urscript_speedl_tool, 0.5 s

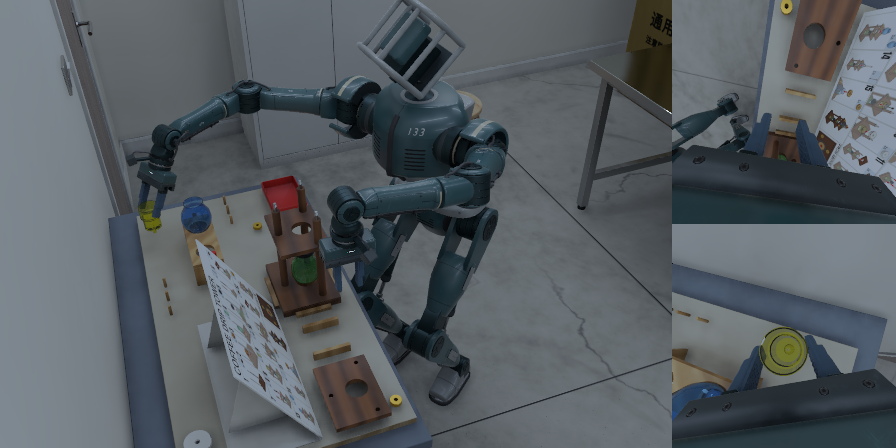R -576 1127 1551, -33 86 -38, -74 1 67, 57. L -21 1023 1110, -1 100 0, -95 0 -31, 36. Base. Camera 1252, -3 61 79, 100 5 0

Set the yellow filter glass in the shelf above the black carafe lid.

speedl(in_tool([0.021, -0.007, -0.045, -0.02, 0.00, 0.03]), a=5) # right
rq_move(131) # right
speedl(in_tool([0.000, 0.000, 0.000, 0.00, 0.00, 0.00]), a=5) # left
rq_move(172) # left
set_base([0.000, 0.000, 0.000])
